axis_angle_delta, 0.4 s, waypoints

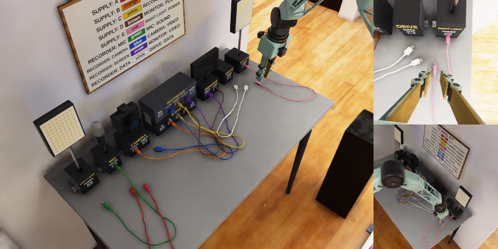R 893 -440 69, 18 -1 -98, -10 -100 0, 28. Base. Camera 211 726 1168, 49 -46 -74, -72 -69 -4

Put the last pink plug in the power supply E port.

position: 0.7 0.2 -4.0; rotation: 0.01 0.05 1.00 5.1
base: 0.0 0.0 0.0
